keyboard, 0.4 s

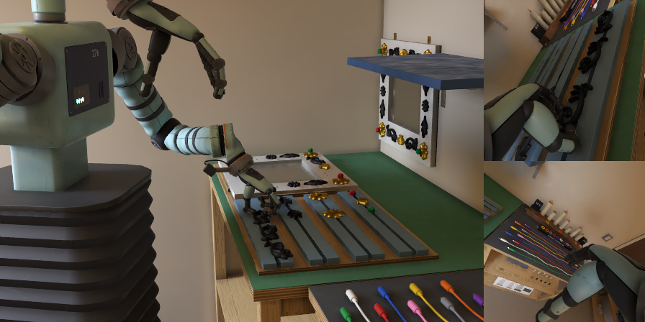R -81 101 786, 0 100 0, 98 0 -21, 81, tips 13 -10 103, 18 89 104, 3 90 105. L 33 477 1354, 3 100 0, -91 3 41, 17, tips 14 -18 90, 14 -59 91, 5 -37 59. Base. Camera 495, -1 24 97, 100 3 0

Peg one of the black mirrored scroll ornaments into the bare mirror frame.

L> d1 r4 i1 e1 j2 x15 thumb 0 2 1 index 0 -2 2 middle 0 0 -3
